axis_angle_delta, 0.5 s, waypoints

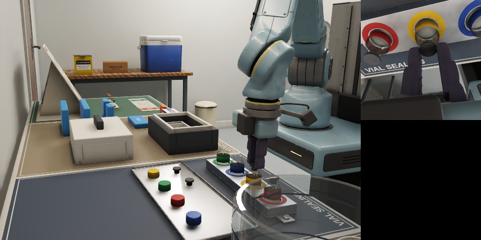R 418 316 73, 1 -1 -100, 0 -100 1, 17. Camera 778 871 308, -33 -91 -23, -94 34 1

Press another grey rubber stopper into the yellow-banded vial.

position: 0.0 0.0 -0.1; rotation: -0.52 0.84 -0.13 0.1; gripper: 0.0
